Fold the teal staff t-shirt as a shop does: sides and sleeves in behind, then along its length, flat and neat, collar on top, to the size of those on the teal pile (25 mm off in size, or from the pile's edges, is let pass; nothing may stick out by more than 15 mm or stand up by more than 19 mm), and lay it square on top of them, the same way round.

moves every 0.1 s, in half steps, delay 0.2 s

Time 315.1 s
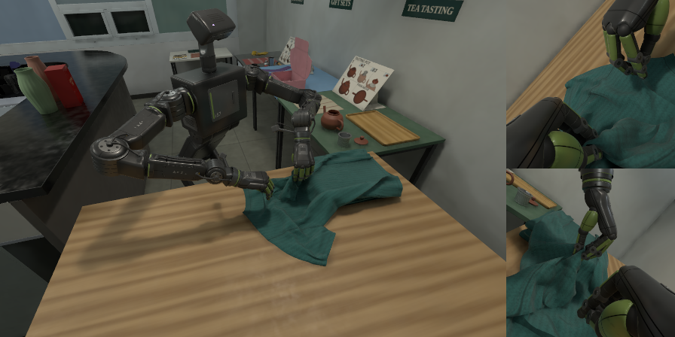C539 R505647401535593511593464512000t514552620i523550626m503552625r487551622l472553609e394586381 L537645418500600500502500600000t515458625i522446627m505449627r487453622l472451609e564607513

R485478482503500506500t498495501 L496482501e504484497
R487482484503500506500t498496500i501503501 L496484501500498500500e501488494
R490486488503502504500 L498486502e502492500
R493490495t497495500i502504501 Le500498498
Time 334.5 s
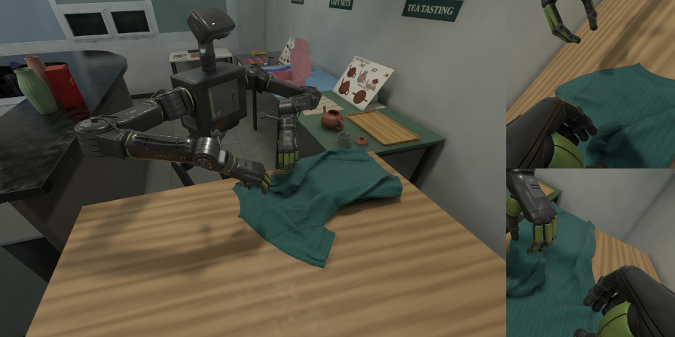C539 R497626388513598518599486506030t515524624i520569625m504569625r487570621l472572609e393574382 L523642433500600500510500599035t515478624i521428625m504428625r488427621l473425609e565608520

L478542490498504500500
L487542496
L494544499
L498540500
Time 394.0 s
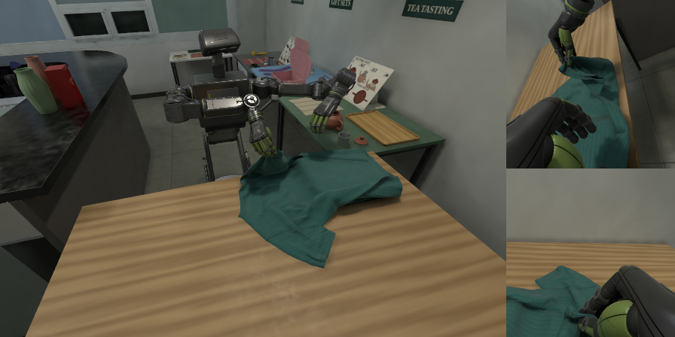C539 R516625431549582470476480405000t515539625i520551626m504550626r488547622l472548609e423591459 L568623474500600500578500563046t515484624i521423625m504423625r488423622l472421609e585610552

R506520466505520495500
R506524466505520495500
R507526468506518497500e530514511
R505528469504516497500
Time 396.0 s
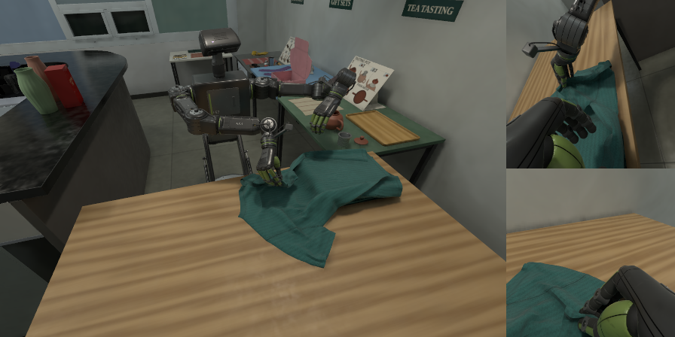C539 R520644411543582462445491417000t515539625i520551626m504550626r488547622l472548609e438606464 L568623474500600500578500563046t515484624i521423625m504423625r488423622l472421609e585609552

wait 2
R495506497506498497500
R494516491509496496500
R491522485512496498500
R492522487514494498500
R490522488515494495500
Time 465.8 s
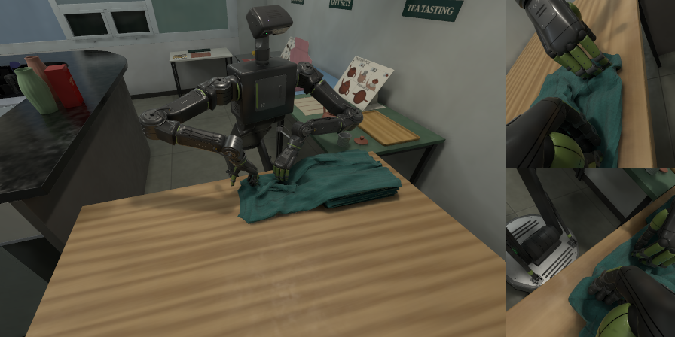C539 R482661432470595493579529554070t515504625i521589625m504589625r487590622l472592608e408593435 L525666445500600500569500573004t515463624i521444625m504444625r488443622l473441609e610623497

Lm500499500
hold
R500500502 Li500499500
R500502502 Lt501499500
R500502502 Li500498500
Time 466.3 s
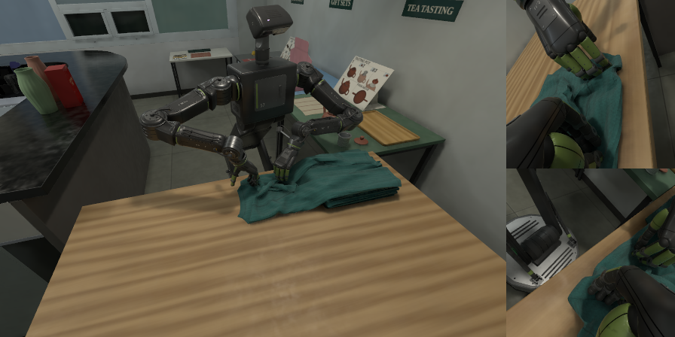C539 R482662432470595493579529554070t515504625i521589625m504589625r487590622l472592608e408593435 L525666445500600500569500573004t515463624i521445625m504444625r488443622l473441609e610623497

hold
hold
hold
R500502502m500501500
R500504502 Li500499501
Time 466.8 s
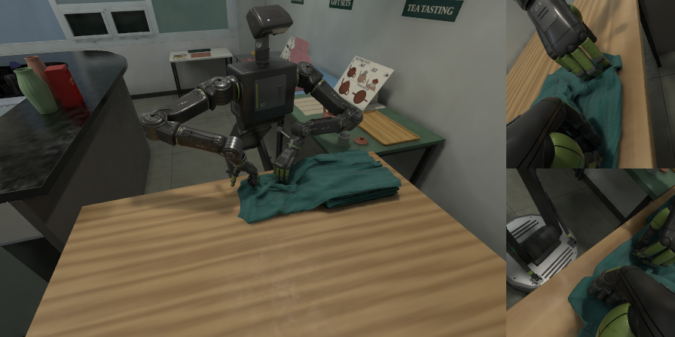C539 R482662432470595493579529554070t515504625i521589625m504589625r488590622l472592608e408593435 L525666445500600500569500573004t515463625i521444625m504444625r488443622l473441609e610623497

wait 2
Ri499501501
hold
Lt501500499i500498500m499499501
R498500500
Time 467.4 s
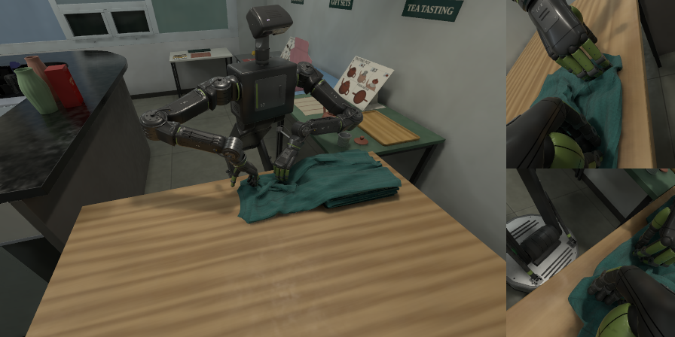C539 R482663432471595493579528554070t515504625i521589626m504589625r488590622l472592608e408593435 L525666445500600500569500573004t515463625i521444626m504444625r488443622l473441609e610623497

R494502499m500502501r500501499
R486502500 Li500498501m500499501
R480502500i500500499 Lt501498500i500501500m501501500r500506500l500506500
R478502500 Lt501494498i500503499m501502499
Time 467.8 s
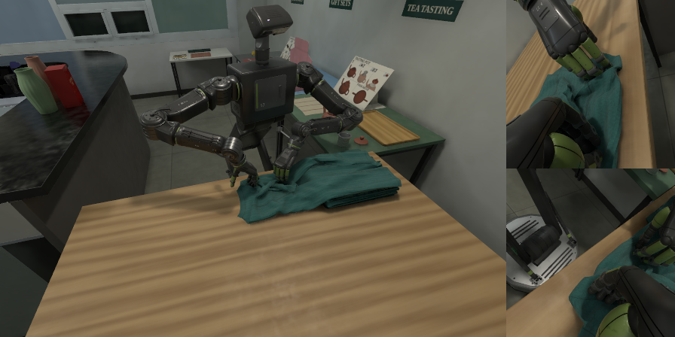C539 R481663432471595493579528554071t515504625i520590626m504590626r488590621l472592608e407593436 L525666445500600500569500573004t515463624i521444625m503444625r488443622l473441609e610623497

R475502498r500499501 Lt501493498i500504499m500503499
R476502500 Li500503499l500502500
R478502500m501498500 Lt500498500m500501500
R482502501i500499500 Lr500501500
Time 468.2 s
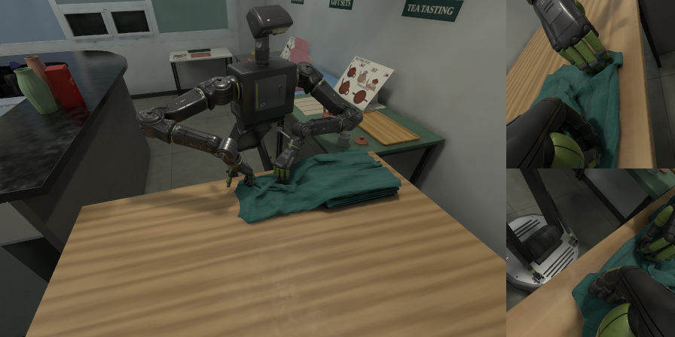C539 R476663431471596493580528554072t515504625i521590625m504592626r488590622l472592608e403592439 L525666445500600500569500573000t516457622i521446625m504446624r488449622l473447609e610623497

R486502500m501498500 Lt500501500l500501500
Ri501498500m500498500 Lt500501500i500501500
Lt500502501i500500501
Lt500502501
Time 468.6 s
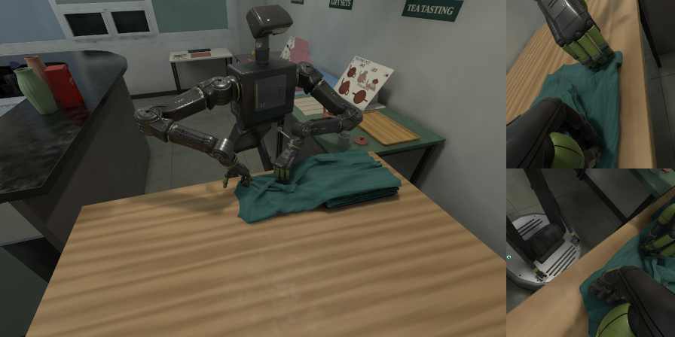C539 R473663431471595493579528554071t515504625i521590625m504590625r488590622l472592608e402592441 L525666445500600500569500573000t516458622i521446625m504446624r488450622l472448609e610623497

Lt500502501i500499500m500499501
Rr500499499 L503504504m500500501r500501500l500501500
hold
Ri500500501
hold
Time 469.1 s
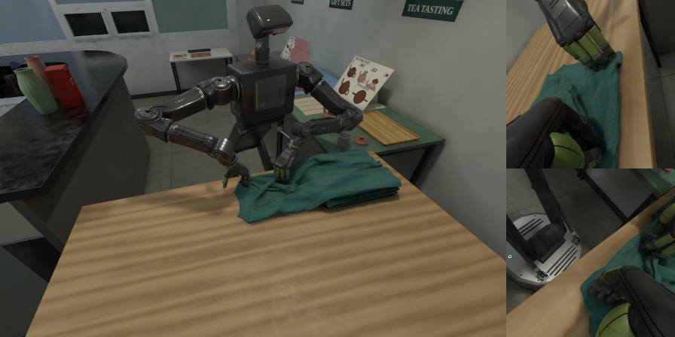C539 R473663431470595493579528554070t515504625i521589625m504589625r488589621l472592608e402592440 L525666445500600500569501573000t515460623i521446625m504447625r488450622l472449609e610623497

R500494502t500504500i500494500m500495500r500494501l500495501 Lt500502501
R500480500500502498500i500497500
R502466500502504498500t500504500i500497500m500495500r500494500l500495500
R506460499503506495500t500504500i500495500m500495500r500495500l500496500
R508462497503506495500t500504500i500496500m500495500r500495500l500496500
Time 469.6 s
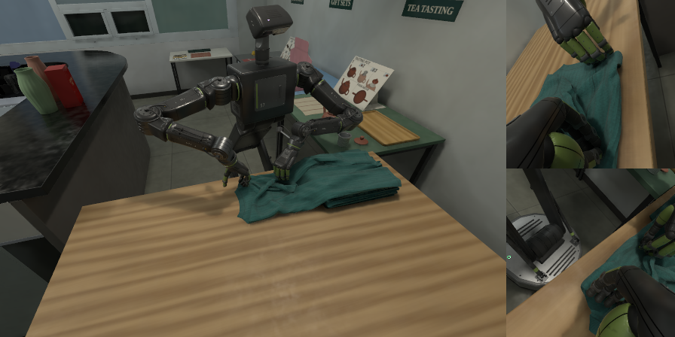C539 R473659431471596494580527553062t515508625i521585626m504584625r488584622l472586609e401591441 L525666445500600500569500573000t515460624i521446625m504447625r488451622l472449609e610623497

R513462492501506496500t500504500i500496500m500495500r500495500l500495500
R522464486501508494500t500504500i500495500m500495500r500495500l500495500
R531464480501510494500t500504500i500495500m500495500r500495500l500495500
R540464475501508494500t500504500i500495500m500495500r500495500l500495500
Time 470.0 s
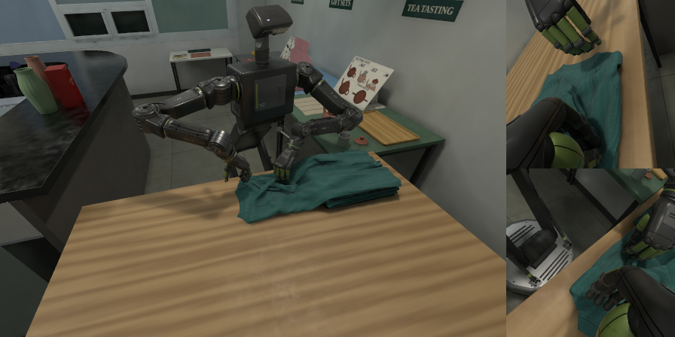C539 R476651428475597497584523549051t515512625i521579626m504578625r488577622l472580609e401589441 L525666445500600500569500573000t515460624i521446625m504447625r488451622l472449609e610623497

R549466469501508492500t500504500i500494500m500495500r500495500l500495500e527494471
R555470466498510490500t500505500i500494500m500495500r500495500l500495500
R559476465499510492500t500505500i500494500m500495500r500495500l500495500
R559482467499510492500t500505500i500494500m500495500r500495500l500495500
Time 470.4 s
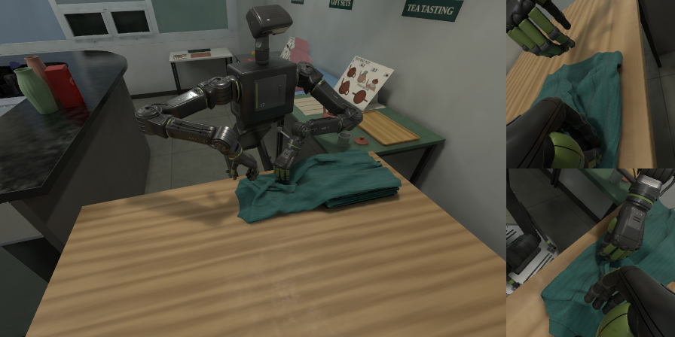C539 R487644421481598499589518543039t515517625i521572626m504572625r488571622l472574609e407589435 L525666445500600500569500573000t515460624i521446625m504447625r488451622l472449609e610623497

R559490469498510490500t500505500i500494500m500495500r500495500l500495500
R558496469500510488500t500505500i500494500m500495500r500495500l500495500
R560502471500510488500t500505500i500494500m500495500r500495500l500494500
R562504473498512488500t500506500i500494500m500495500r500495500l500494500
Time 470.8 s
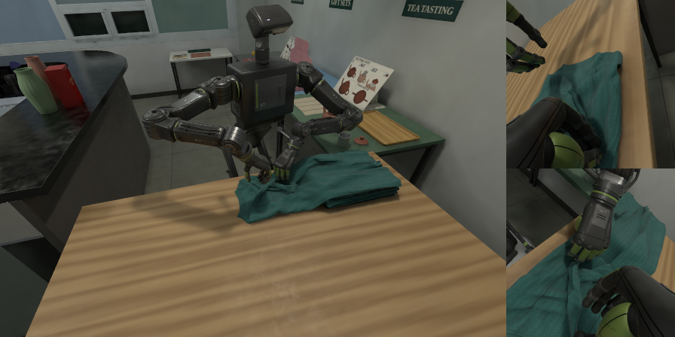C539 R500642414488599500593511536026t515523625i521565626m504565625r488565622l472567609e415590429 L525666445500600500569500573000t516460624i521446625m504447625r488451622l472449609e610623497

R564506472498512488500t500506500i500494500m500495500r500495500l501494500e539504477
R557506478498508490500t500506500m500495500r500495500
R530504488499504494500t500506500m500496500r500497500
R508500499t500506500l500499500
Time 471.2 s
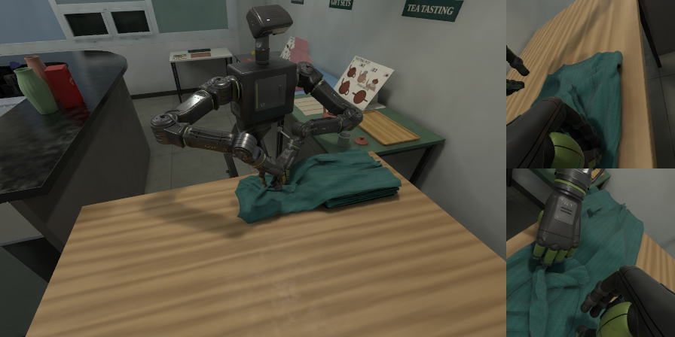C539 R514644408496600500596504529013t515530625i521558626m504559626r488558622l473560609e423592424 L525666445500600500569501573000t516460624i521446625m504447625r488451622l472449609e610623497

Rt500502499i500499499
Rt500506498i500497498m500498499
Rt500502500i499500500m499500500
R518502497500502498500i500501501
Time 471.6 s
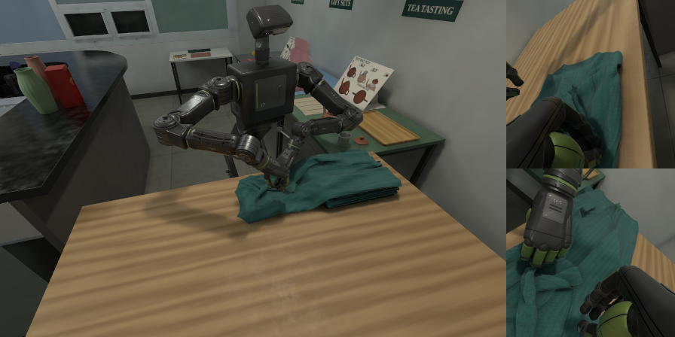C539 R515644407497600500596503528005t515536624i521555625m504556625r488557622l473559609e424592423 L525666445500600500569500573000t516460624i521446625m504447625r488451622l472449609e610623497

R541508489499506496500m500501500
R550514487499506496500
R547516490
R539522493
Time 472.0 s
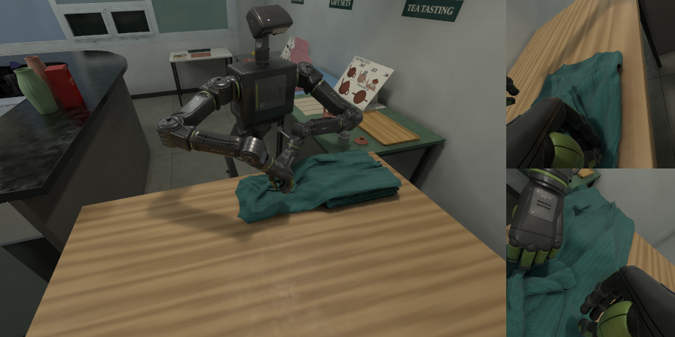C539 R522646405499600500597501525004t515537624i521556626m504557625r488557622l473559609e429594421 L525666445500600500569500573000t516460624i521446625m504447625r488451622l472449609e610623497

R534530496
R528538499
R525542502
R521542502
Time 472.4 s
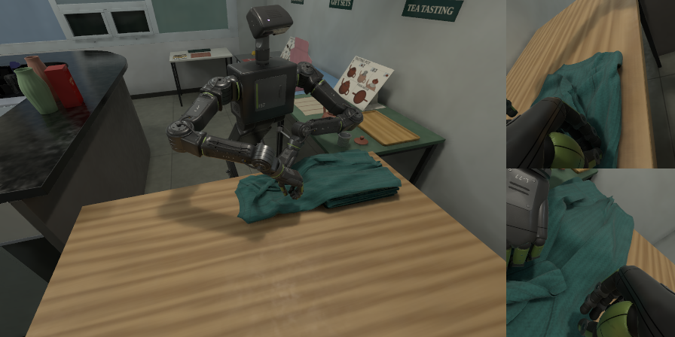C539 R529653404500600500597500525004t515537624i521556626m504557625r488557622l473559609e437597419 L525666445500600500569500573000t516460624i521446625m504447625r488451622l472449609e610623497

R519538503
R513526502
hold
hold
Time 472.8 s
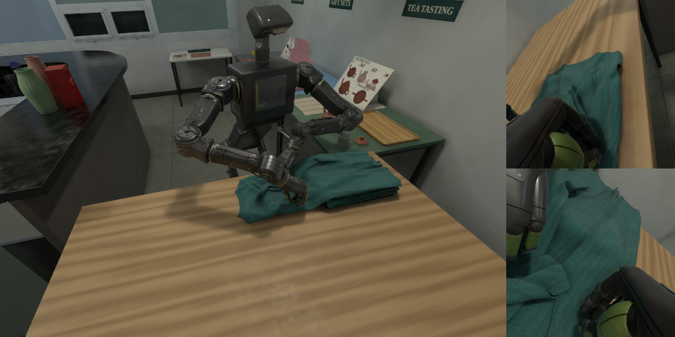C539 R533662404500600500597500525004t515537624i521556626m504557625r488557622l473559609e441602418 L525666445500600500569500573000t516460624i521446625m504447625r488451622l472449609e610623497

hold
hold
R500502502
R500508502
R501514504e502500500
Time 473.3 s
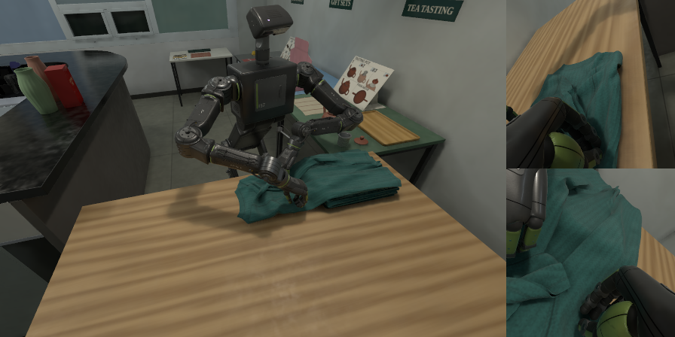C539 R533662403500600500597500525004t515537624i521556626m504557625r488557622l473559609e441602419 L525666445500600500569500573000t516460624i521446625m504447625r488451622l472449609e610623497

R500516502
R500512502
R500510502
R500504502
